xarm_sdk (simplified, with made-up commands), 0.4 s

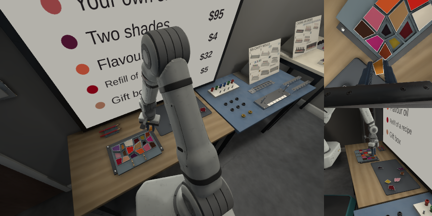R 474 123 64, 0 -1 -100, 36 93 -1, 23. Base. Camera 1 136 774, 66 -11 -74, -17 -99 0
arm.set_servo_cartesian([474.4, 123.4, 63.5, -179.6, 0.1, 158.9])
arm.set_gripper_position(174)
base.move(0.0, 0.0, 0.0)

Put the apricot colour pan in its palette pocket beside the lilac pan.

arm.set_servo_cartesian([433.7, 232.4, 62.9, -179.7, 0.1, 174.7])
arm.set_gripper_position(3)
